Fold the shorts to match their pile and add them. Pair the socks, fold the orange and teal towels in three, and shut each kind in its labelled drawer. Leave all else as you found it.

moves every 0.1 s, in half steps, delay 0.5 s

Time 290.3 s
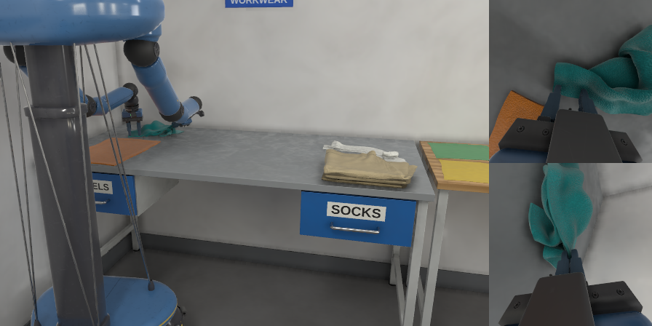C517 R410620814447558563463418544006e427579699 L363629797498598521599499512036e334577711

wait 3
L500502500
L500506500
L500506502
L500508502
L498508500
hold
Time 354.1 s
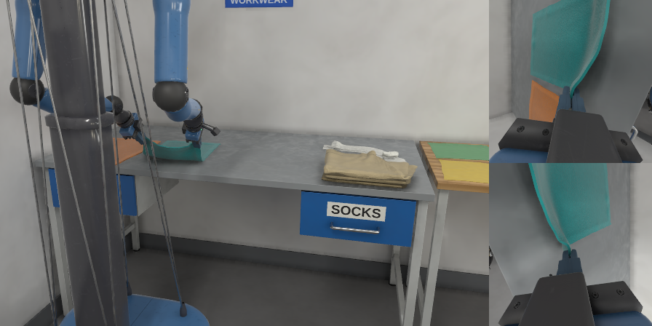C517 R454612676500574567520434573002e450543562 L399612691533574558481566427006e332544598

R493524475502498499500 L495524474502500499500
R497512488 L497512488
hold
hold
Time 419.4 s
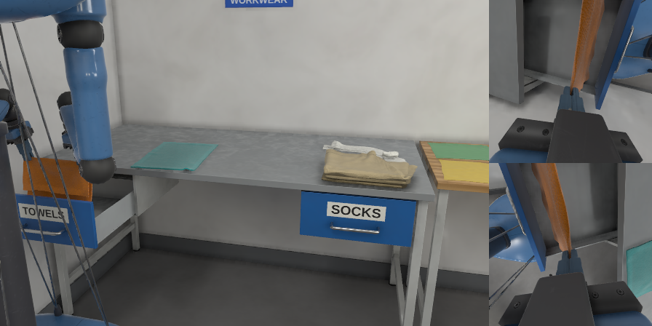C517 R358614626498597525525476594004e397592551 L304613640514597521475524406004e284588555

hold
hold
R503496512 L503496512
R507492527500500500500 L507492527500500500500
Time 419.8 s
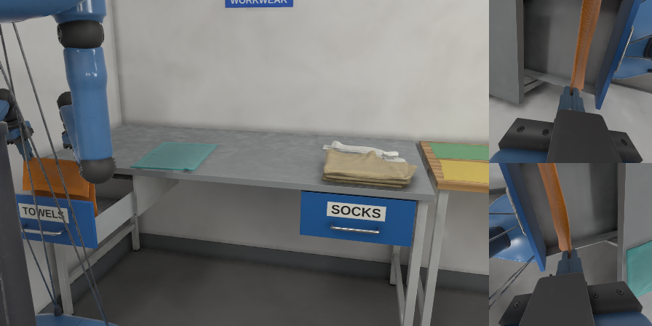C517 R358614626498597525525476594004e397592551 L304613640514597521475524406004e284588555

R513488542502500499500 L511490543502500499500
R515488550504500499500 L513490550504500499500
R516490552504500499500 L514490554504500499500
R516492554504500499500 L514492554504500499500
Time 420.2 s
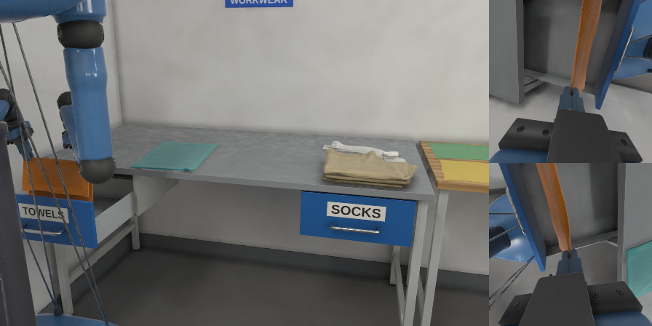C517 R358614626498597525525476594004e397592551 L305613640514597521475524406004e284588555

R516494554503502497500 L514494552504500499500
R514496552503502497500 L514496552
R514500552502500499500 L514500552502500499500
R516504552 L512504553
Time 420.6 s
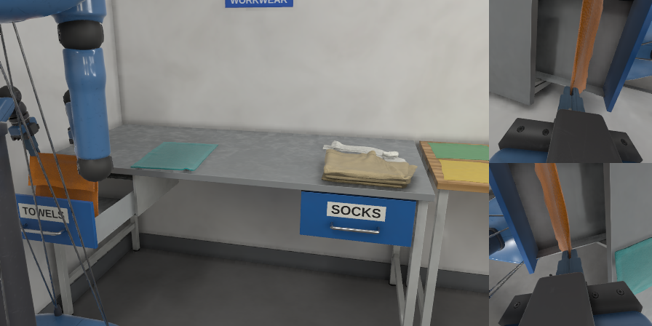C517 R360611636498596527525474593004e394593556 L307611650515596523475526407004e285590565

R516506552 L514506552
R513506550 L513506550
R511506541 L511506541
R507504527 L505504528
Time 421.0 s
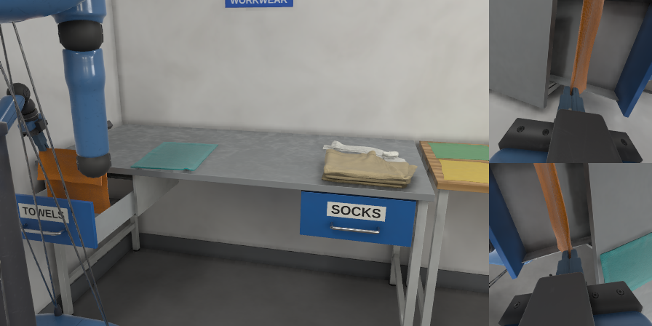C517 R364610648499596529525472593004e390592564 L310610662516596525475528407004e287592577

R505502511 L502500514
L501500502
hold
hold
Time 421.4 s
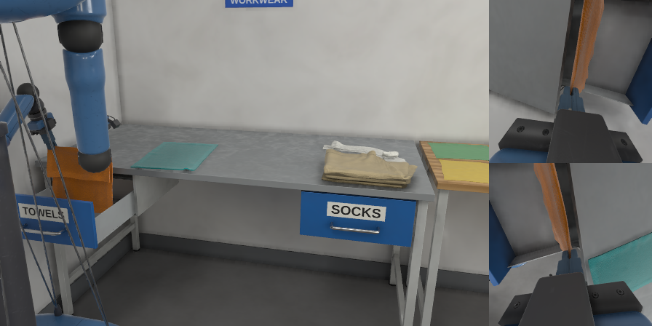C517 R367612658499596529525472593004e388591572 L313612672516595525475529407004e289593588

R498506492 L498504492498500501500
R496512485498500501500 L496512485
R493518475 L493520475496500501500
R492524469496500501500 L490524470
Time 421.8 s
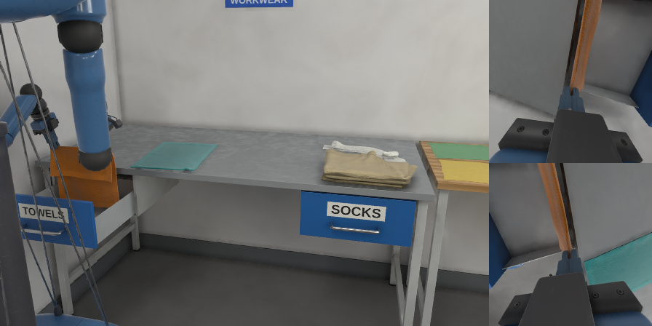C517 R368612662499596530525472593004e388591575 L314612676516595526475529408004e290592591

R491526467496500501500 L489526468496500501500
R491526467494500502500 L492526469494500502500
R492528469494500502500 L492526469494500502500
R492528471494500502500 L492528469494500502500
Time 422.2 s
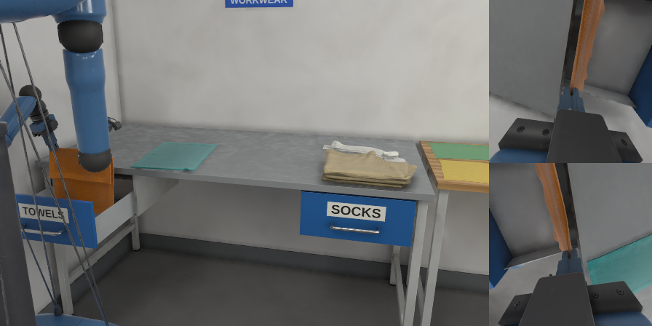C517 R367614659499596529525472593004e388591573 L313614674516596525475528407004e290593589

R492528469494500502500 L492528469494500502500
R492526469494500502500 L492528469494500502500
R492528469492500502500 L492528469494500502500
R492528469492500502500 L492528469494500502500
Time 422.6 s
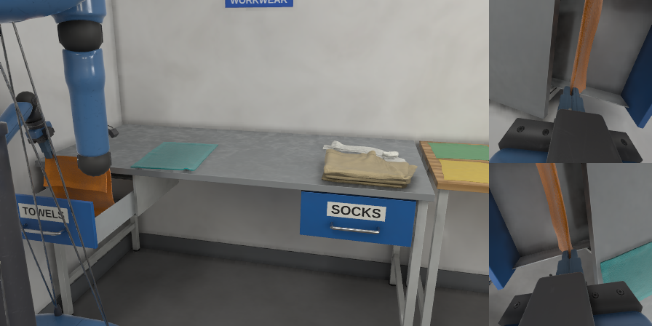C517 R365620652498597526525475594004e390592567 L312620667515596521475525406004e288593582

R494530469494500502500 L490530470493500504500
R492530471494500502500 L492528471493500504500
R492528471492500502500 L492528471494500502500
R492528471492500502500 L492528471494500502500
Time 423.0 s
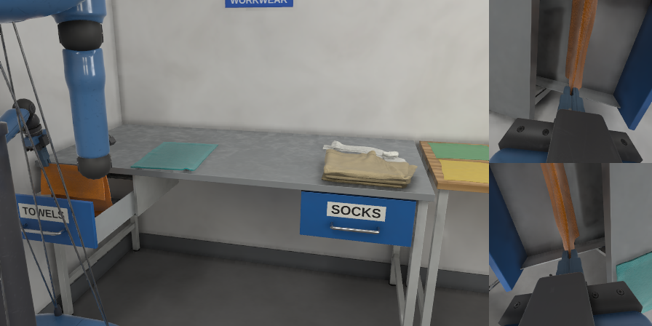C517 R363627646497597522525479594004e391593561 L310626660514597518475521406004e287592575

R492530471494500502500 L492530471494500502500
R494530470494500502500 L492530471494500502500
R492530471494500502500 L492530471494500502500
R492530471494500502500 L493530473494500502500
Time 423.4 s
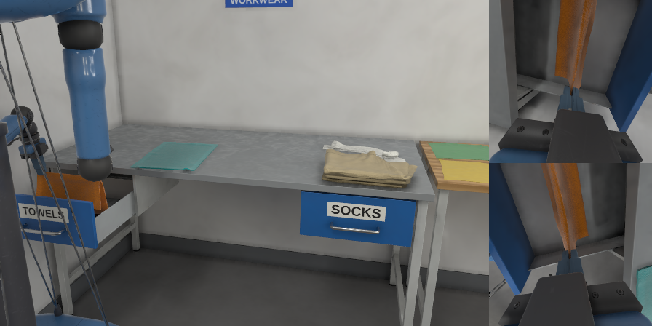C517 R361633639496598518526484595004e393593557 L308633653512598513474516405004e286591569

R492530471494500502500 L493530473492500502500
R493530473492500502500 L493530473
R494524479 L492524479494500502500
R498516486496500501500 L494516485
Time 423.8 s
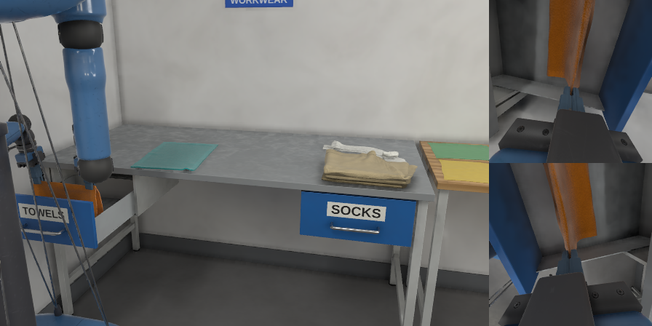C517 R360640633495599514526488596004e395593553 L306640647512599509474512404004e285590564

R500508494 L498506492
R499502498 L499502498
hold
R500498500
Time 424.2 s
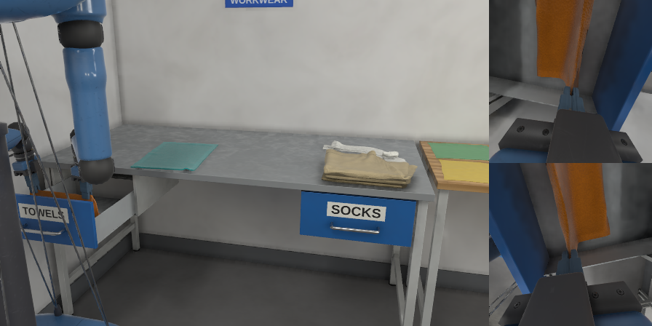C517 R358647627494599509526493596004e397592550 L305647641511599505474508404004e284589559

hold
hold
hold
hold
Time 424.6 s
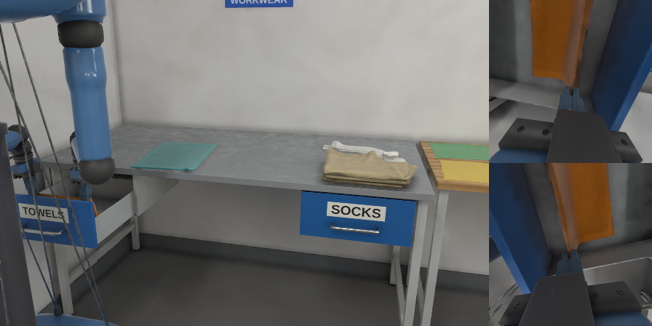C517 R358648625493599508526494596004e397592549 L304648639511599504474507404004e284589558

hold
hold
hold
hold
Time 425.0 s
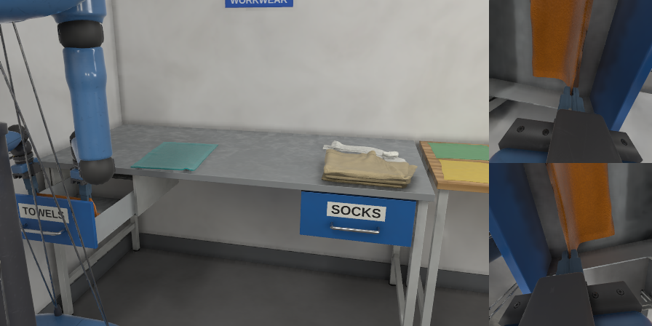C517 R358648625493599509526494596004e397592549 L304648639511599504474507404004e284589558

R502502508 L502502508
R505504517499500498500 L504504515501500502500
R507508525 L506508523
R510510529499500498500 L507510527499498502500
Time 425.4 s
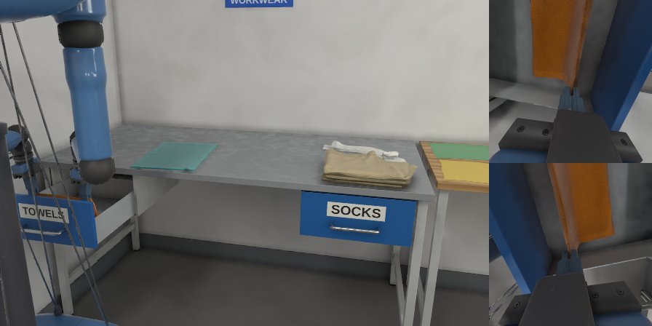C517 R358648625493599509526493596004e397592549 L304648640511599504474507404004e284589558

R508512531499500498500 L507512527501498504500
R508514529 L507514525
R507516527501500498500 L507516525
R507518525 L504518524500500500500
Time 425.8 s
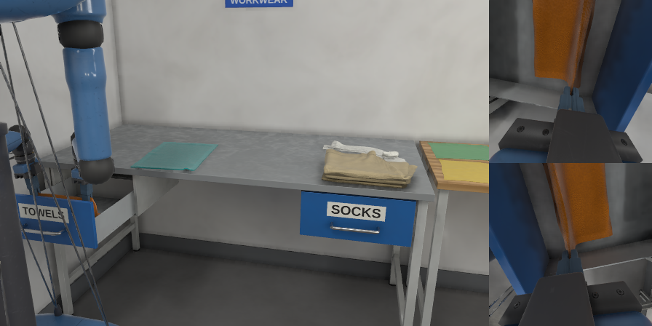C517 R358649628494599509526493596004e396592550 L305649642510599505474507404004e284589560

R507520525 L504520524502500499500
R507522525502500499500 L504522522
R506524523 L504524522502500499500
R506524523 L504524522
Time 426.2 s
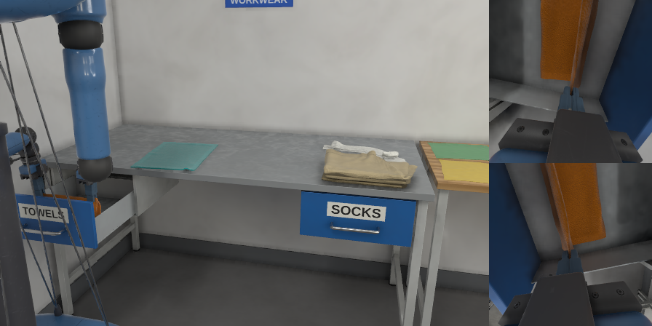C517 R360652634495599509526493596004e394593555 L307652648508600505475507404004e285591566

R506524523502502499500 L504524522
R506524523 L504524522502500499500
R506524523502500499500 L505524519
R506524523 L505524519502500499500
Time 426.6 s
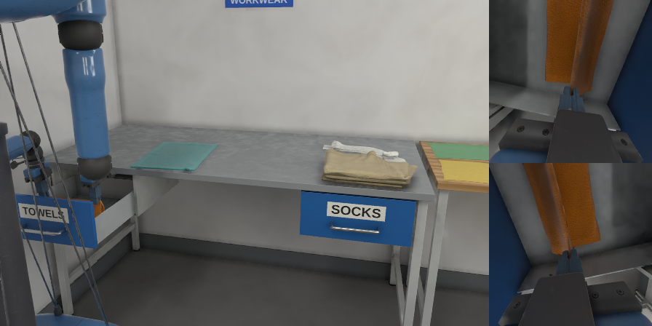C517 R361657640496599510525491596004e392593559 L308657653509599506475508404004e286592571

R506524523502500499500 L503524520502500501500
R506524521 L504524522
R506524521502500499500 L504524522502500499500
R506524523503500497500 L505524519504500499500
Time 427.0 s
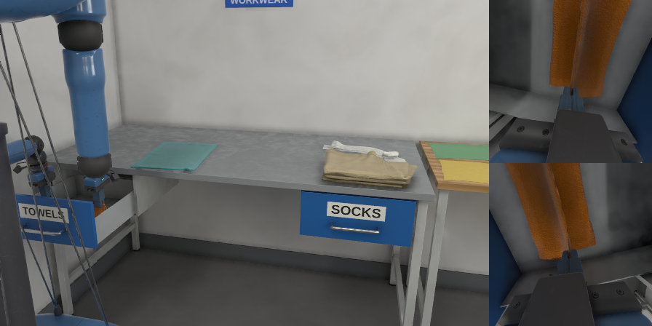C517 R363663645496599511526490596004e391592563 L309663658509599508475510404004e287592575

R506524523 L505524519
R506524521502500499500 L503524520502500499500
R506518515 L502520516
R505512511502500499500 L503512510
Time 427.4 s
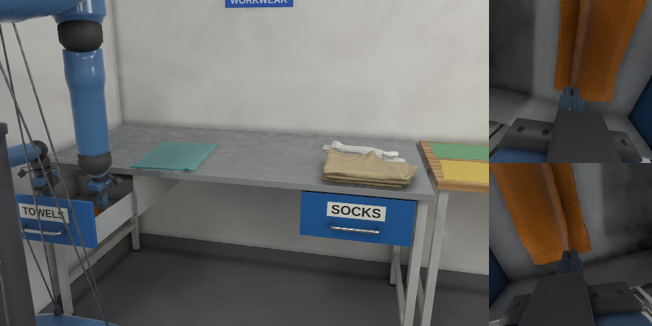C517 R364668651496599513526489596004e390592568 L310668663509599509474511404004e288593580

L501506504
hold
R500500500
hold
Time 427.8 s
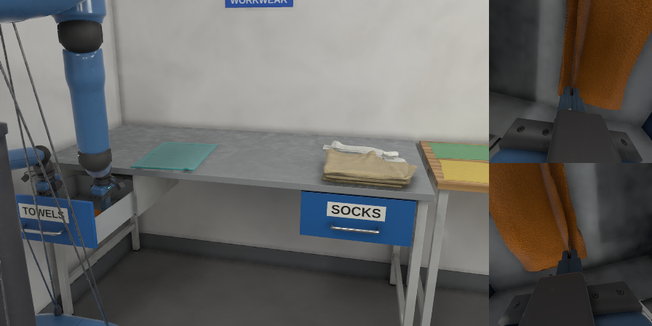C517 R365674655497599514526487596004e388591574 L311674667510599511474513404004e289593585

R500500500500500500510 L498500501502500499510
R501500502500500500507 L499500502502500499507
R501500502502500499518 L501500502502500499518
R501500502 L501498504
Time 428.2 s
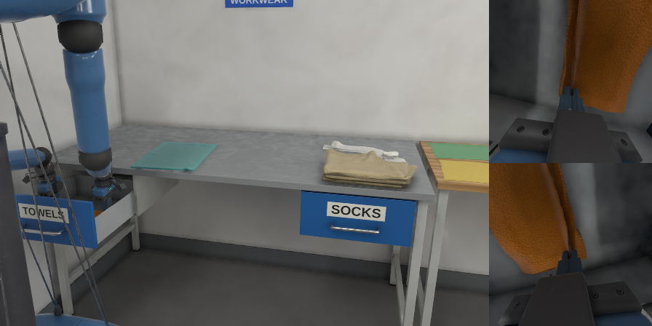C517 R365675656497599515526486596004e388591575 L311675668510599511475513404004e289593587

hold
R501500502
hold
L500500500
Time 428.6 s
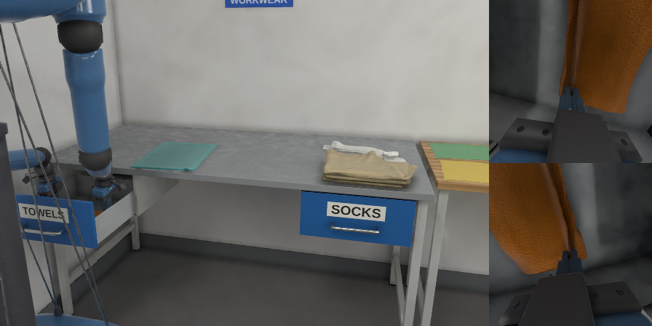C517 R365675657497599515526486596004e388591575 L311675668510599512475514404012e289593587

L501500502502500499500
R502498508504500499500 L503498510504500499500
R505498517508500498500 L505498517508500498503
R506496521512500497500 L506496523512500497500
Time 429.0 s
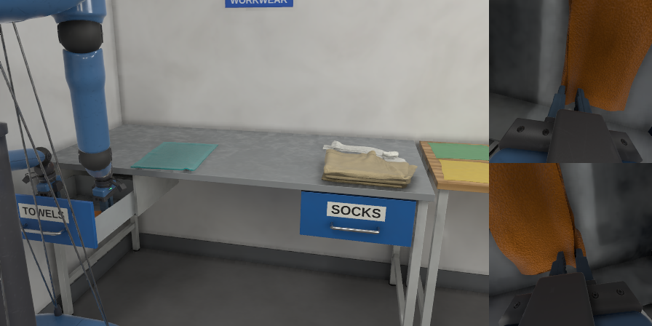C517 R365675657497599516526486596022e388591575 L311675668510599512475514404022e289593587

R504492522514500496503 L506494523514500496500
R504490514 L504490514510500497500
R501488504504500499505 L501488504504500499505
R500484500 L500482500
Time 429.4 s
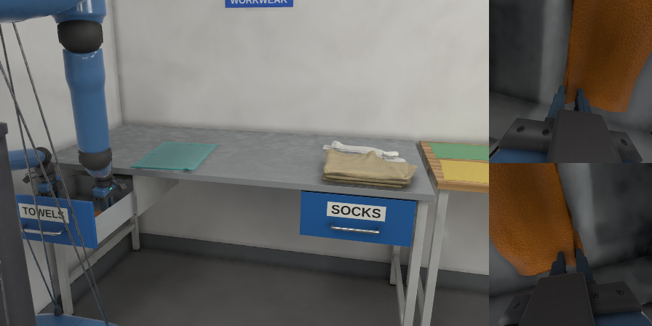C517 R366675658497599517525484595022e388591575 L311675669511599513475516405022e289593587

R499478496498500501507 L499478498
R498472494 L499474496498500501500
R498470494 L498472494498500501503
R498476494 L499474496
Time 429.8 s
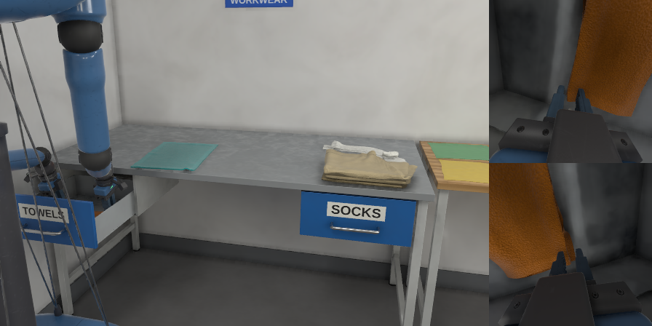C517 R367673662499597525525476594022e388591575 L312673674513597522475524406027e289593586

R498482494 L499480498
R499490496
L500498500
hold
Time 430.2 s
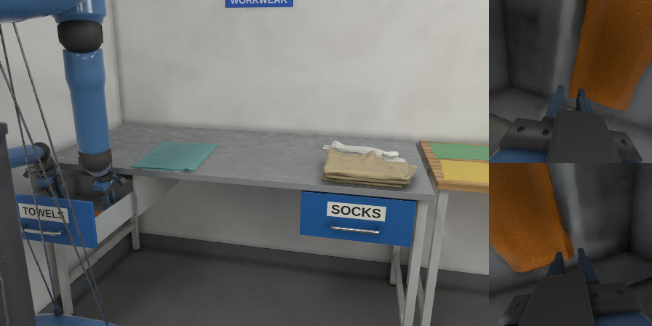C517 R366668661499597524525477594029e388591573 L312668673513597521475524406030e289593585

hold
R498472494500500500503 L498472494498500501500
R496444486500500500505 L499444490498500501504
R495422483 L499422488
